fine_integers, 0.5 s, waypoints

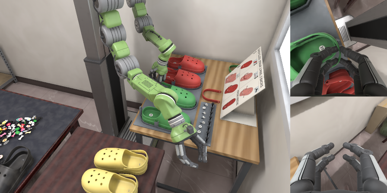R 580 -585 202, 63 -48 -61, -65 -76 -8, 21, tips 18 -19 147, 18 19 147, -18 19 147, -18 -19 147. L 248 -43 96, -26 -1 -97, -89 40 23, 0, tips 19 8 146, 18 -7 146, -18 -7 146, -18 8 146. Base. Camera 565 -1046 898, -27 70 -66, 94 34 -3
58038,-58548,20206,24404,-9587,12366,2149,1842,-1858,14688,1842,1891,14676,-1842,1890,14676,-1842,-1894,14677,24787,-4276,9636,15984,-24350,-1936,0,1880,813,14592,1842,-674,14596,-1842,-714,14618,-1842,848,14564,0,0,0

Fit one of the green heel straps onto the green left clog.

58030,-58571,20198,24397,-9580,12364,2171,1842,-1838,14649,1842,1915,14684,-1842,1916,14684,-1842,-1916,14684,24769,-4291,8111,15992,-24336,-1951,0,1830,63,14292,1842,426,14096,-1842,490,14067,-1842,-248,14115,5,21,1
